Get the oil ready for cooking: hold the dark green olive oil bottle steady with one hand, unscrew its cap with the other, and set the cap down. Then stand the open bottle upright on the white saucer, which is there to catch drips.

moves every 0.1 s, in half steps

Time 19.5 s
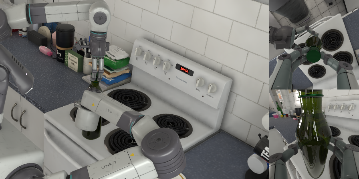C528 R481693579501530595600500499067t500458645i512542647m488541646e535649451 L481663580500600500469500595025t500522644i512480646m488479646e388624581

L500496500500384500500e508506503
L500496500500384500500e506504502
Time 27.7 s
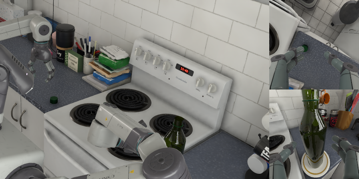C528 R546696521592531525527500404093t500444645i512555647m488555646e535648428 L416704643500600500405500533052t500535645i512466647m488466647e334664601

R410478472m500501500e488474534
R421482474e487476536
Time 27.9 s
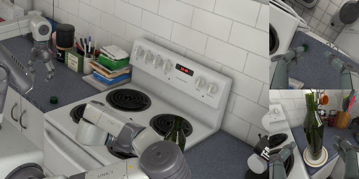C528 R537694519592531526527500404095t500443645i512556647m488556646e534645431 L416704643500600500405500533052t500535645i512466647m488466647e334664601

R439488480e490482533
R463492486e494490523
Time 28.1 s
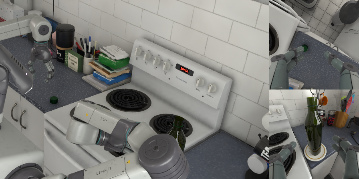C528 R529692517592531526527500404095t500443645i512556647m488556646e533642434 L416704643500600500405500533052t500535645i512466647m488466647e334664601

R483496492
R495496493
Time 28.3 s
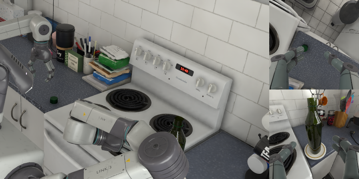C528 R528692516592531525527500404095t500443645i512556647m488556646e533642435 L416704643500600500405500533052t500535645i512466647m488466647e334664601

hold
hold
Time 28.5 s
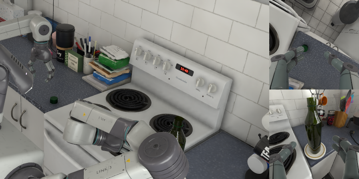C528 R528692516592531525526500404095t500443645i512556647m488556646e533642435 L416704643500600500405500533052t500535645i512466647m488466647e334664601

hold
hold
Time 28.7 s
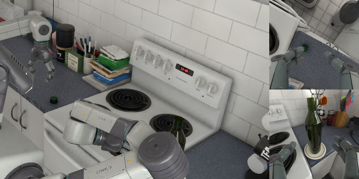C528 R528692516592531525526500404095t500443645i512556647m488556646e533642435 L416704643500600500405500533052t500535645i512466647m488466647e334664601

hold
hold
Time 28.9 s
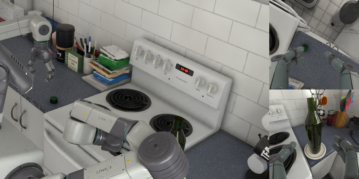C528 R528692516592531525526500404095t500443645i512556647m488556646e533642435 L416704643500600500405500533052t500535645i512466647m488466647e334664601

hold
hold
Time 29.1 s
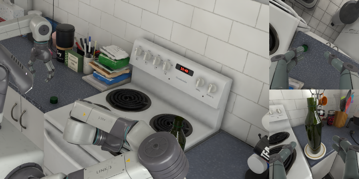C528 R528692516592531525526500404095t500443645i512556647m488556646e533642435 L416704643500600500405500533052t500535645i512466647m488466647e334664601

done
